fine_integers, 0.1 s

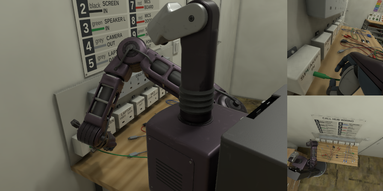R 442 19 937, 50 11 -86, 13 -99 -5, 11, tips 14 23 90, 14 56 92, 5 37 60, -9 34 52, -19 33 47. Base. Camera -165 325 1422, 69 -61 -40, -68 -74 -5
44181,1913,93679,-29469,-1798,-7962,1085,1400,2307,9045,1441,5582,9153,525,3723,6004,-861,3437,5201,-1851,3332,4652,0,0,0

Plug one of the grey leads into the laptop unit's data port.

40805,993,95454,-29507,-1759,-7916,1047,1431,2321,9057,1437,5485,9156,524,3644,6249,-860,3431,5400,-1754,3341,4726,2,1,2
